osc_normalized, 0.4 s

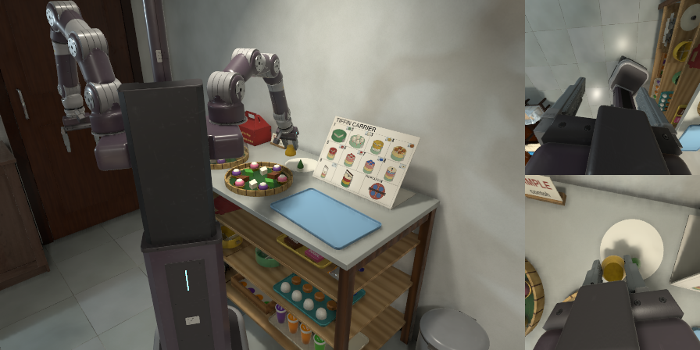R 509 -526 108, 40 -30 -87, -60 -80 0, 41. L 314 363 269, -1 0 -100, 27 -96 0, 94. Base. Camera -1199 -86 790, 89 -15 -43, -18 -98 -3

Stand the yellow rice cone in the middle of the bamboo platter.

[-0.313, 0.480, 0.010, 0.001, 0.004, 0.110, 0.14, 0.000, 0.002, -0.001, 0.000, 0.000, 0.000, -1.00, 0.000, 0.000, 0.000]
